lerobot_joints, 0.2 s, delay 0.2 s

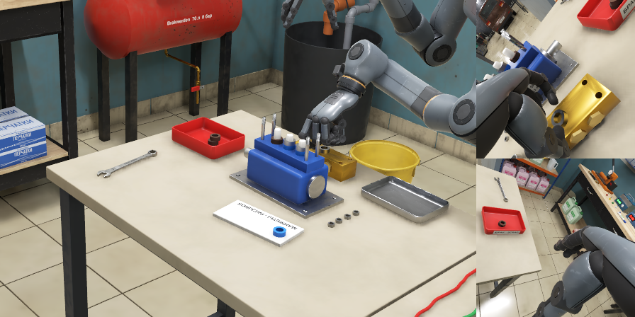R joints 9 10 -18 135 -2 -106 22, 480 -174 263, 0 0 -100, 100 0 0, 96, tips 17 -13 122, 29 106 123, 6 107 125, -18 107 121. L joints 18 26 -62 107 -8 -105 96, 443 98 49, -8 11 -99, -81 -58 0, 19, tips 17 -22 108, 26 -71 110, 6 -44 73, -13 -40 65. Torso joints 739. Base. Camera 634 1745 787, 0 -90 -43, -100 -3 5
{"right_j1.pos": 9.4, "right_j2.pos": 9.6, "right_j3.pos": -17.5, "right_j4.pos": 135.0, "right_j5.pos": -1.5, "right_j6.pos": -106.1, "right_j7.pos": 21.9, "right_grip.pos": 100, "right_thumb_x.pos": 16.9, "right_thumb_y.pos": -12.7, "right_thumb_z.pos": 121.9, "right_index_x.pos": 29.1, "right_index_y.pos": 106.0, "right_index_z.pos": 123.5, "right_middle_x.pos": 5.6, "right_middle_y.pos": 107.0, "right_middle_z.pos": 124.6, "right_ring_x.pos": -18.0, "right_ring_y.pos": 106.8, "right_ring_z.pos": 121.1, "left_j1.pos": 17.8, "left_j2.pos": 26.2, "left_j3.pos": -62.3, "left_j4.pos": 107.5, "left_j5.pos": -7.8, "left_j6.pos": -105.3, "left_j7.pos": 96.1, "left_grip.pos": 20, "left_thumb_x.pos": 17.1, "left_thumb_y.pos": -21.8, "left_thumb_z.pos": 107.9, "left_index_x.pos": 26.1, "left_index_y.pos": -70.6, "left_index_z.pos": 109.6, "left_middle_x.pos": 5.6, "left_middle_y.pos": -43.6, "left_middle_z.pos": 73.5, "left_ring_x.pos": -13.2, "left_ring_y.pos": -40.3, "left_ring_z.pos": 64.5, "t1.pos": 738.6, "forward.pos": 0.0, "left.pos": 0.0, "turn_left.pos": 0.0}

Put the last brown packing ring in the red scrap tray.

{"right_j1.pos": 9.4, "right_j2.pos": 9.6, "right_j3.pos": -17.5, "right_j4.pos": 135.0, "right_j5.pos": -1.5, "right_j6.pos": -106.1, "right_j7.pos": 21.9, "right_grip.pos": 100, "right_thumb_x.pos": 16.8, "right_thumb_y.pos": -12.7, "right_thumb_z.pos": 121.9, "right_index_x.pos": 29.1, "right_index_y.pos": 105.9, "right_index_z.pos": 123.5, "right_middle_x.pos": 5.6, "right_middle_y.pos": 107.0, "right_middle_z.pos": 124.6, "right_ring_x.pos": -18.0, "right_ring_y.pos": 106.8, "right_ring_z.pos": 121.1, "left_j1.pos": 18.1, "left_j2.pos": 26.6, "left_j3.pos": -61.2, "left_j4.pos": 109.0, "left_j5.pos": -7.4, "left_j6.pos": -106.6, "left_j7.pos": 94.9, "left_grip.pos": 20, "left_thumb_x.pos": 17.2, "left_thumb_y.pos": -21.8, "left_thumb_z.pos": 107.9, "left_index_x.pos": 26.4, "left_index_y.pos": -69.9, "left_index_z.pos": 109.5, "left_middle_x.pos": 5.6, "left_middle_y.pos": -43.8, "left_middle_z.pos": 74.1, "left_ring_x.pos": -13.2, "left_ring_y.pos": -40.3, "left_ring_z.pos": 66.5, "t1.pos": 738.7, "forward.pos": 0.0, "left.pos": 0.1, "turn_left.pos": 0.0}
